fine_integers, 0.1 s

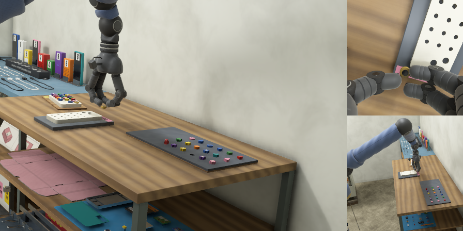R 668 -620 65, -1 0 -100, 75 66 -1, 6, tips 0 -17 158, 15 15 160, -15 8 160. Base. Camera -1001 -502 429, 95 -20 -22, -18 -98 9
66767,-62041,6453,-12952,-28564,85,649,0,-1712,15838,1517,1531,16012,-1517,845,15971,0,0,0

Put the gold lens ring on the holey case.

70561,-59348,6168,-12966,-28629,-25,264,0,-1600,15752,1517,1233,15910,-1517,755,15972,-2,-2,0
